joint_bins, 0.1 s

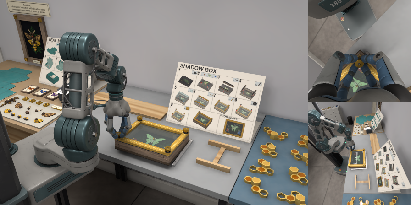R joints 84 -111 12 124 1 51 11, 329 -42 92, -11 -7 -99, 96 25 -13, 18, tips 0 -19 156, 18 0 156, 0 17 157, -18 0 157. Torso joints 574. Base. Camera -344 -940 846, 62 62 -48, 69 -72 -4

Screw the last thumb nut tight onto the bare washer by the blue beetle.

118 140 134 113 123 150 129 4 128 128 128 128 128 128 128 128 128 128 128 128 128 128 128 128
